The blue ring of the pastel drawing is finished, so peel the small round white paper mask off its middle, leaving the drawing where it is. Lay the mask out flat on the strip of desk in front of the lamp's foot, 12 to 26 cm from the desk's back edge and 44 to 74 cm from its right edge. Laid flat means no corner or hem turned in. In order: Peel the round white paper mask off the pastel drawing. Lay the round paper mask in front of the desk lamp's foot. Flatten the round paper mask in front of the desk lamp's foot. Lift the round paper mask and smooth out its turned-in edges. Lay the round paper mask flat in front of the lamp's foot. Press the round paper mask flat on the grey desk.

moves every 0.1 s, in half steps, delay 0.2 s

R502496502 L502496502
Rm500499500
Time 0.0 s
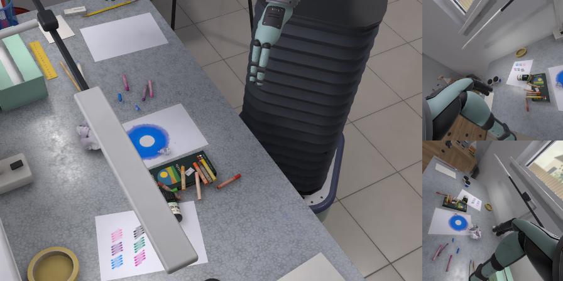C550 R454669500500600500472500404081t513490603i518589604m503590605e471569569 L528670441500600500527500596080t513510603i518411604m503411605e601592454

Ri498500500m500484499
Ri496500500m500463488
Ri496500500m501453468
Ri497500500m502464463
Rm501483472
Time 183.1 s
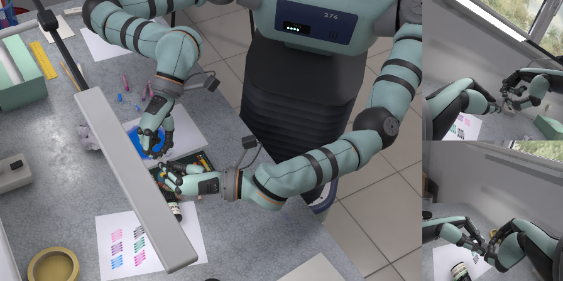C550 R482699405516592464430485430000t514533591i516544593m506538553e445683494 L484703403429523566570516570000t512463605i514454606m505462553e591704433

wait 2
R502494502t501504497i501495496
R502496502t500499498i500501497m500500503
R502498502t500494499i499507498m500498505
Rt501492500i499509499m500499505
R504496502i499508501 Li508536478
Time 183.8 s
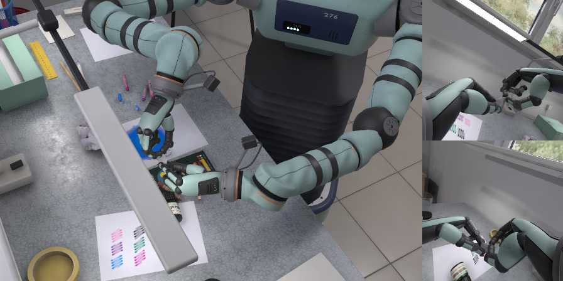C550 R482699405516592464430485430000t514532590i516545591m506537556e445683494 L484703403429523566570515570000t512463605i514454606m505462553e591704433

R502494502t500496501m499500505
R500490506
R498486510
R496486512
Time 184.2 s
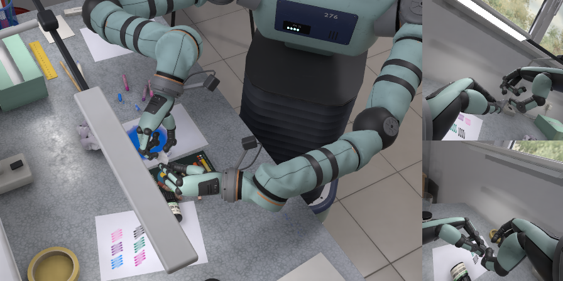C550 R482698405516592464430485430006t515526591i515553592m505536561e445683494 L484703403429523566570515570000t512463605i514454606m505462553e591704433

R494490514
hold
hold
R502496502
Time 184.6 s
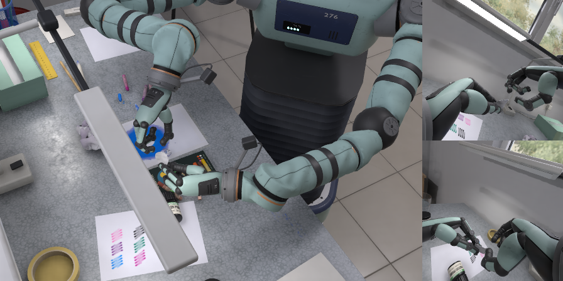C550 R480696408516592464430485430007t514525591i515553592m505536562e444682496 L484703403429523566570515570000t512463605i514454606m505462553e591704433

hold
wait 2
R500498502 L512494496
R498498504 L522490488
R498498506 L532478485
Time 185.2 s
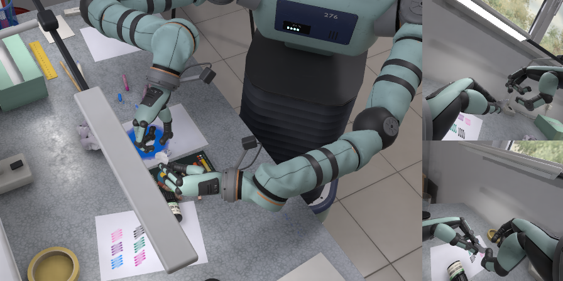C550 R480697408517592464430485430007t514525591i515553592m505536562e444682496 L485703402429523566570515570000t512463605i514454606m505462553e592704433

R498498506 L538464485
R498498506 L534448497
L528434510
R502498504 L514428526
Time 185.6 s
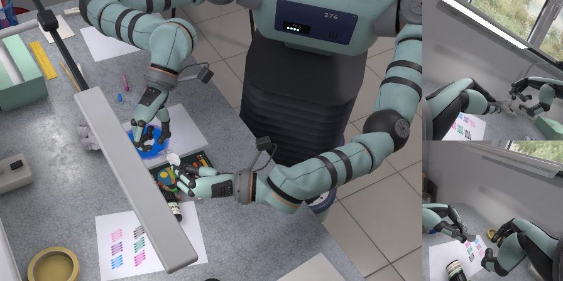C550 R479697409516592464430485430007t514525591i515553592m505536562e443682498 L492696399429523566570515570000t512463605i514454606m505462553e598702429

L501432536
R502496502 L497442538e512468488
L499450532e508470492
L502462522
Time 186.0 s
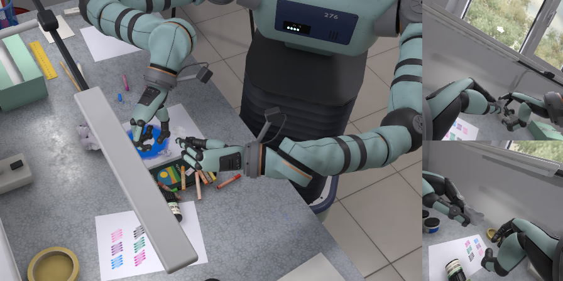C550 R479697409516592464430485430007t514525591i515553592m505536562e443682498 L492682405429523566570515570000t512463605i514454606m505462553e603695425

L502472516
L502484510
hold
hold
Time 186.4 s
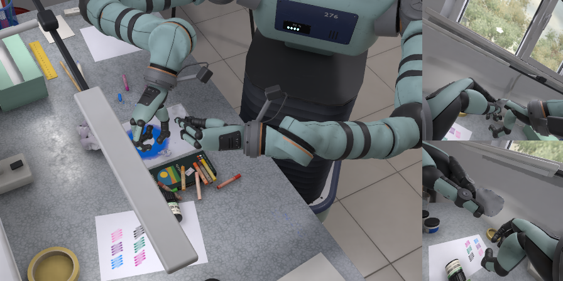C550 R479697409516592464430485430007t514525591i515553592m505536562e443682498 L492676409429523566570515570000t512463605i513454606m505462553e604691425

hold
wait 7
R504496500 L504508494
R504496498 L506524486
R506496498 L506536478
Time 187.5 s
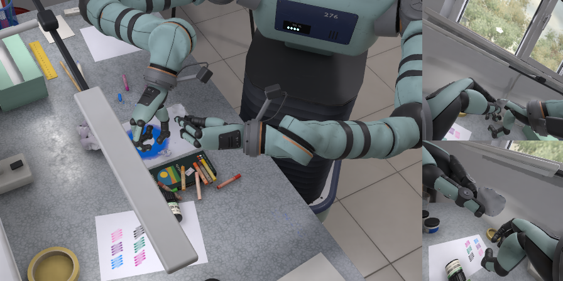C550 R479697409516592464430485430007t514525591i515553592m505536562e443682498 L492677408429523566570515570000t512463605i513454606m505462553e604692425

R506494498500500502500 L508546472498500500500
R504494498 L507556468
R504496498 L503564468
R506496498 L490562482
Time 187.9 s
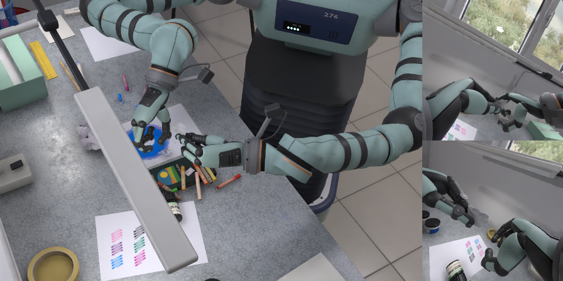C550 R479697408516592464431484430007t514525591i515553592m505536562e444682497 L493687402429524566570516570000t512463605i513454606m505462553e601699427

L478554502
R506494500 L472538516
R506494498 L472524520
L480510520
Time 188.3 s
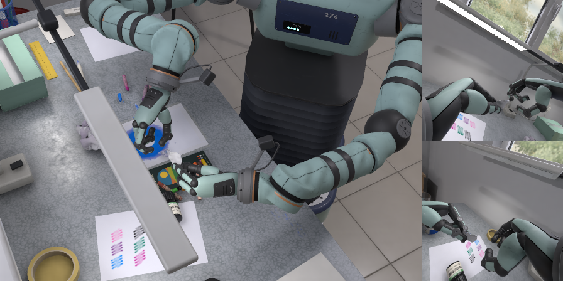C550 R480697407516592464431484430007t514525591i515553592m505536562e444682496 L489700399429523567570516569000t512463605i513454606m505462553e594704432

L488500516
L496498510
hold
hold
